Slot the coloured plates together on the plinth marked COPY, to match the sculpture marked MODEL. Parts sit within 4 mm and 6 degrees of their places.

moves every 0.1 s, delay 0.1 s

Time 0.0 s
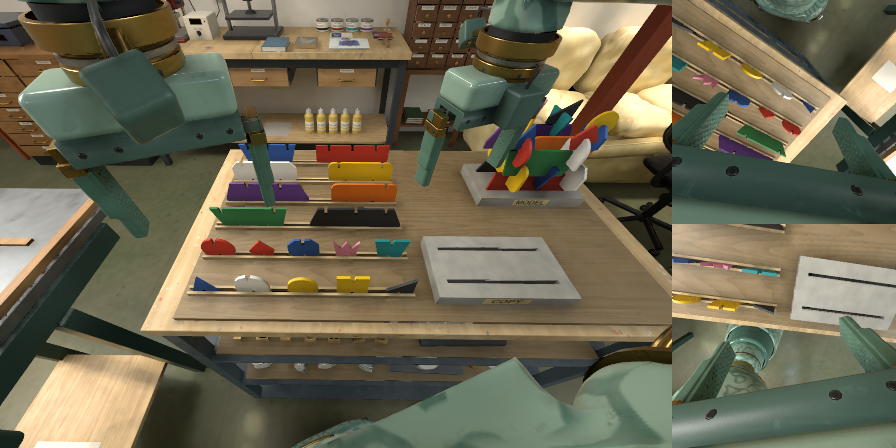C549 R546556319500600500594500534110e614506294 L471547290500600500406500467110e408490255 E480549

hold
E509499
E530496
E562493
E594489
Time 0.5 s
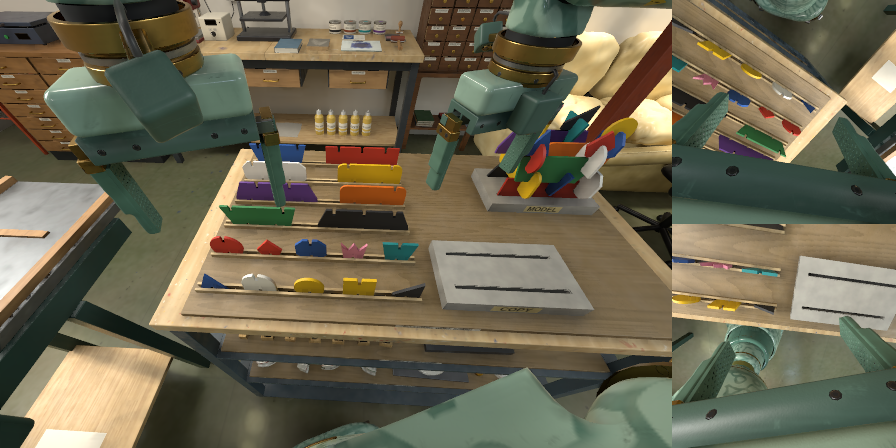C548 R556556314500600500597500524110e620507281 L478547293500600500403500477110e412490265 E486548

E622486
E639484
E645483
E639484
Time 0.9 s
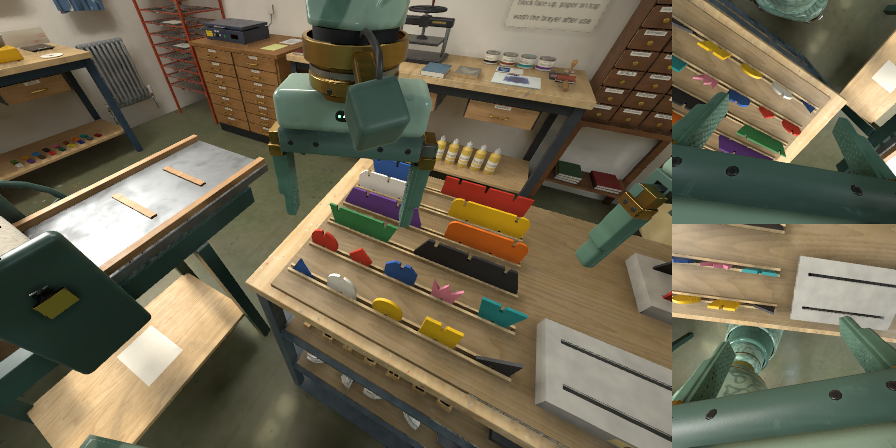C544 R594557272500600500595500469110e632508210 L517549296500600500405500532110e446492306 E518544

E621486
E592489
E557493
hold
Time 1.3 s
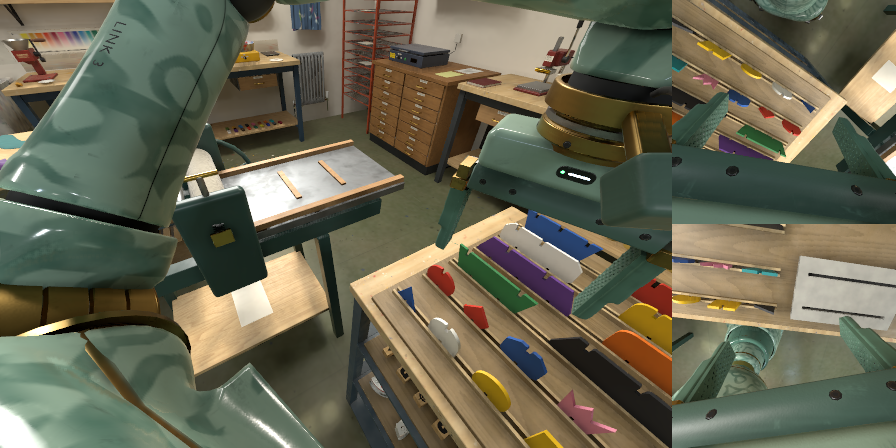C541 R606559227500600500572500431110e612510155 L546550282500600500428500570110e487493322 E544541

hold
hold
hold
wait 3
B500500495
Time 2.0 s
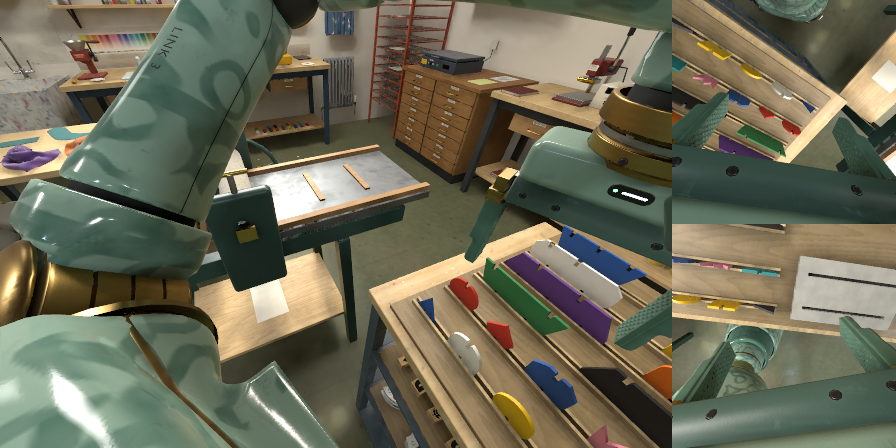C541 R606559223500600500570500428110e610510151 L548550280500600500431500572110e490493323 E546541

B500501484
B500501472
R500500499 B500502461
L500500499 B500502451
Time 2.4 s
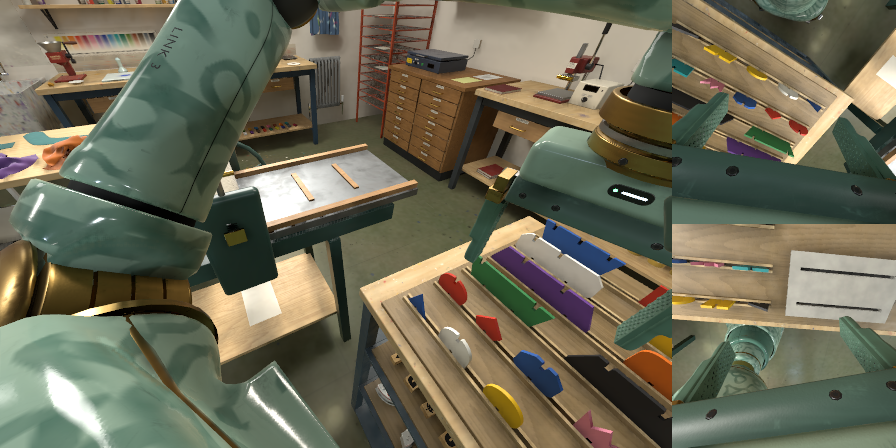C541 R606559223500600500570500428110e610510151 L548550280500600500431500572110e491493323 E546541

B500503442
B500503435
B500504428
B500504425
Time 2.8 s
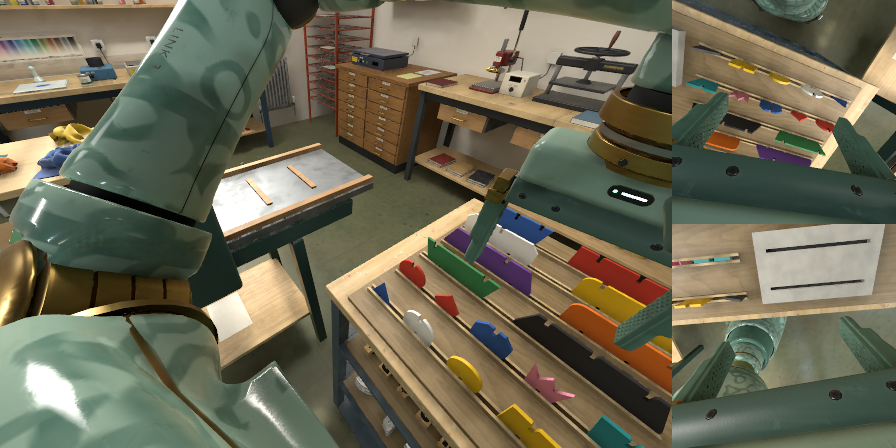C541 R606559223500600500570500428110e612510154 L548550280500600500431500572110e488493322 E546541

B500504422
R499499500 B500503423
B500503425
B500503429
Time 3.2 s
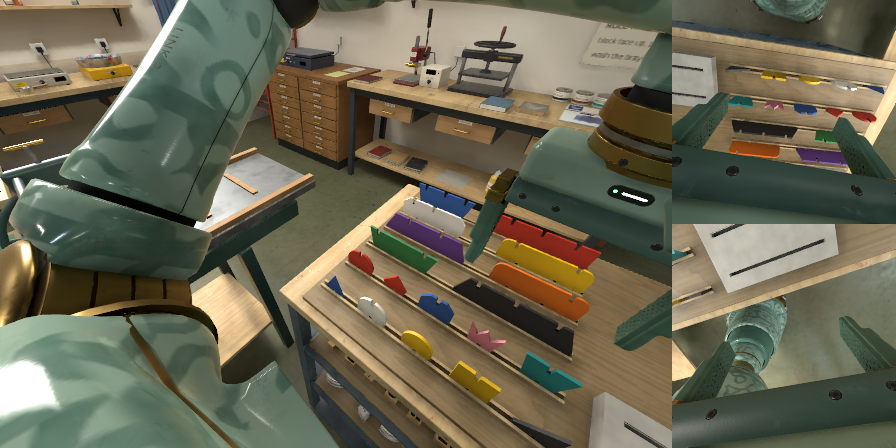C541 R605559223500600500570500428110e610510151 L548550280500600500431500572110e491493323 E546541

L499499500 B500503435
B500503442
B500503452
B500502462
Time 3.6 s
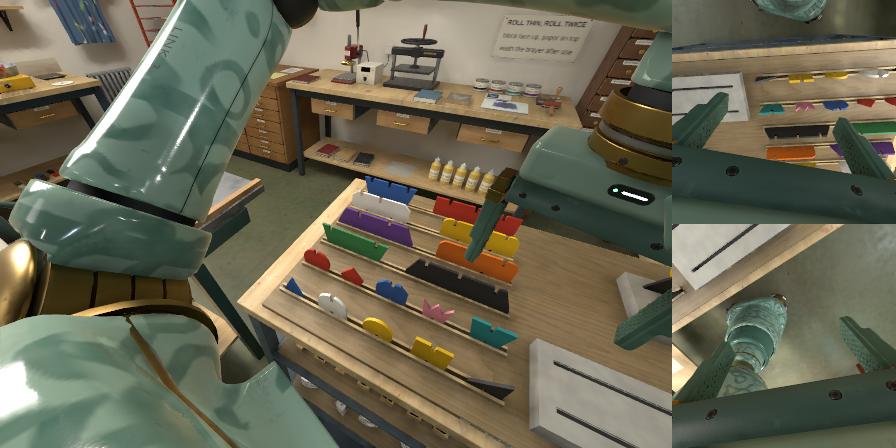C541 R605559223500600500570500428110e611510153 L548550280500600500431500572110e489493323 E546541

B500501472
B500501485
hold
hold
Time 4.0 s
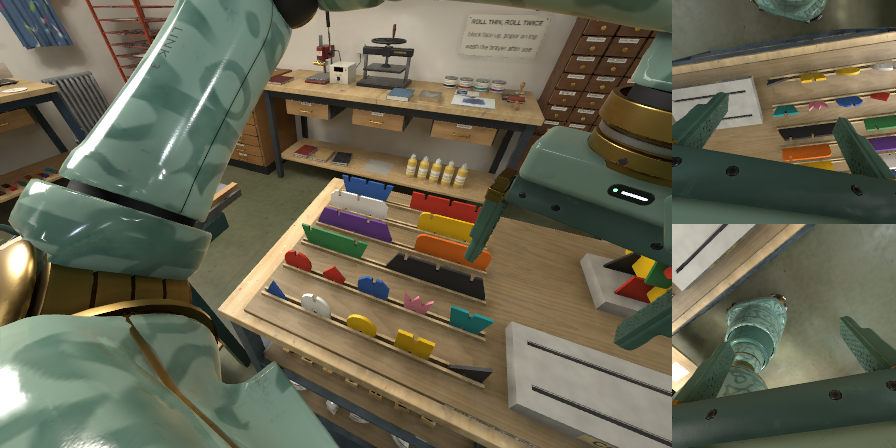C541 R605559223500600500570500428110e610510151 L548550280500600500431500572110e490493323 E546541

hold
hold
hold
B500500498
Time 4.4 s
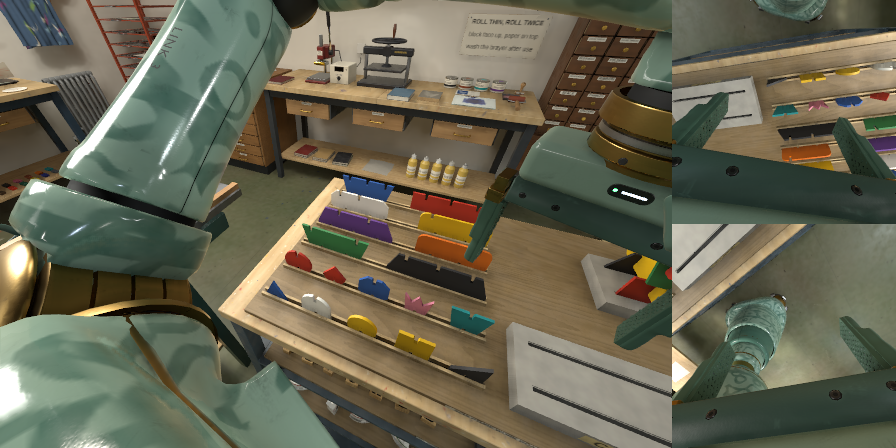C541 R605559223500600500570500428110e610510151 L548550280500600500431500572110e490493323 E546541

B500501490
B500501478
B500501466
B500502456
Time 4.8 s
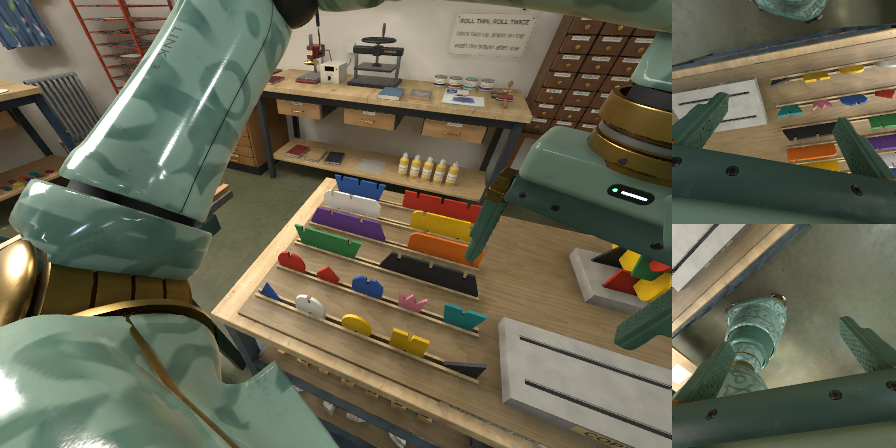C541 R606559223500600500570500428110e610510151 L548550280500600500431500572110e491493323 E546541

B500503446
B500503437
B500503431
B500503427
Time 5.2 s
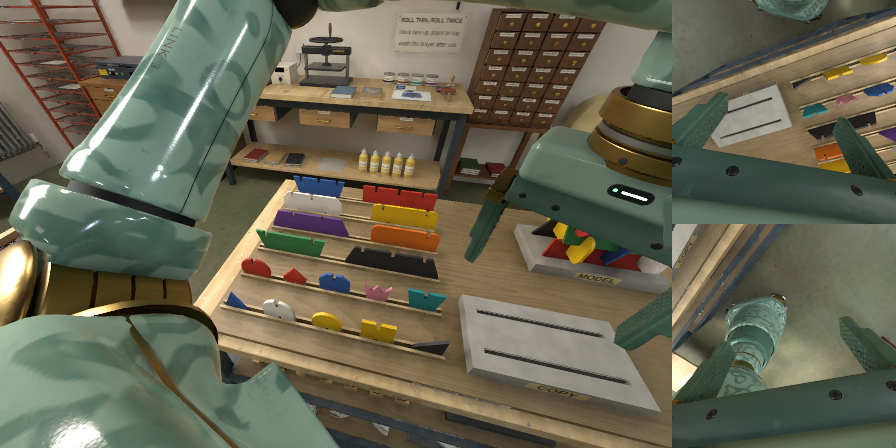C541 R606559223500600500570500428110e612510154 L548550280500600500431500572110e488493322 E546541

B501504423
B501504422
B500504423
B500503428
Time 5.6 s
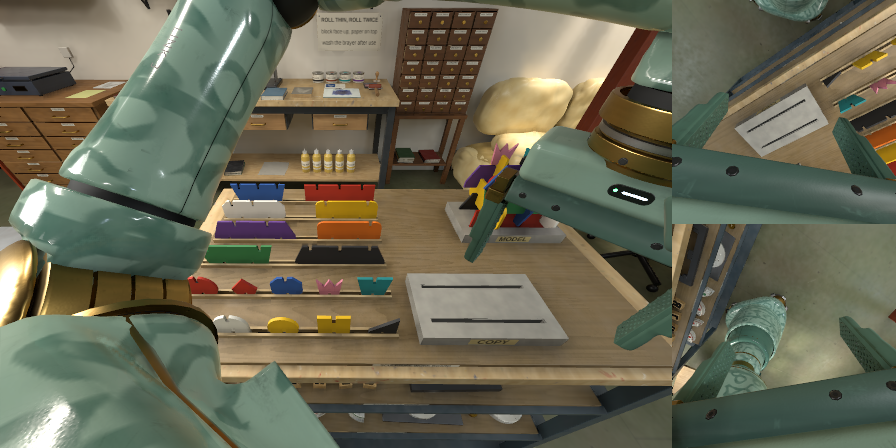C541 R605559223500600500570500428110e610510151 L548550280500600500431500572110e490493322 E546541

B500503432
B500503439
B500503447
B500502457
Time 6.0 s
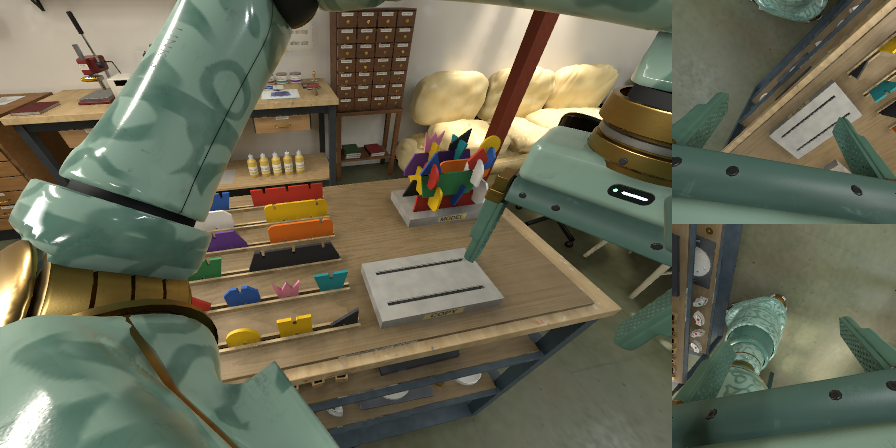C541 R605559223500600500570500428110e610510151 L548550280500600500431500572110e490493323 E546541

B500501468
B500501480
B500500492
hold
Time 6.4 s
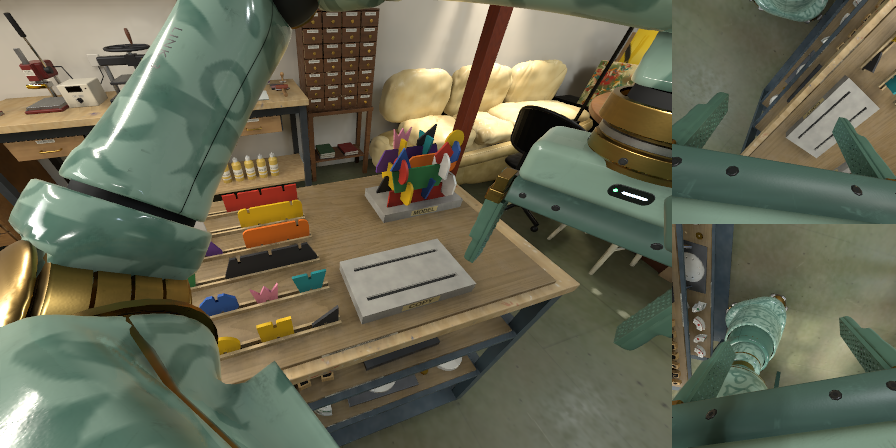C541 R605559223500600500570500428110e610510151 L548550280500600500431500572110e490493323 E546541

hold
hold
hold
L494502506
L488504514500500500493
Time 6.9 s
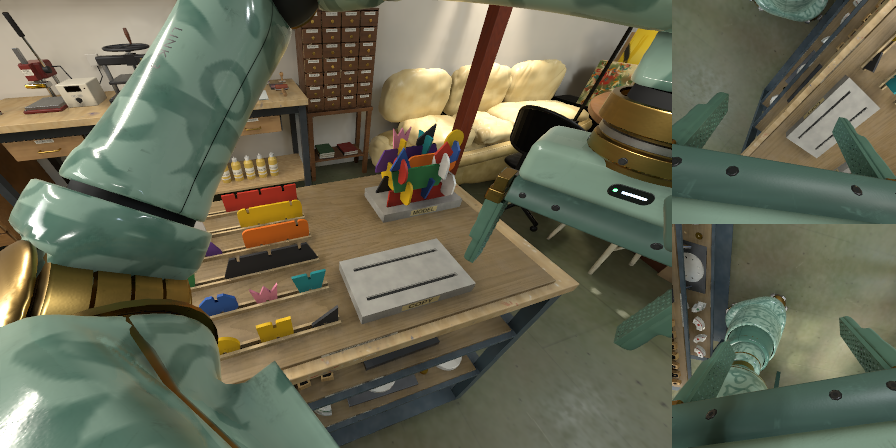C541 R605559223500600500570500428110e610510151 L548550281500600500431500572110e489494324 E546541

L480507524
L474510533500501500493
L468513541500502500500
L463514546501503500493
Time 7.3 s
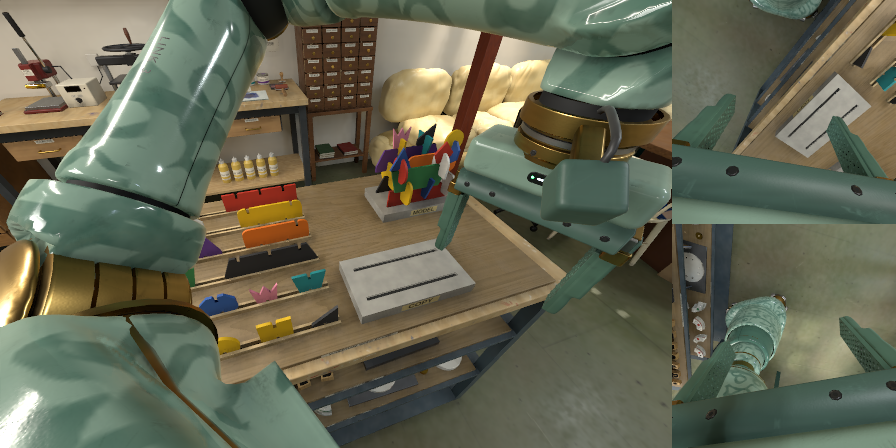C541 R606559223500600500570500428110e610510151 L539554292500600500432500573097e476499333 E546541

L461515548501504501500
L461515548500505501494
L461516549501506501500
L461515548501506501493
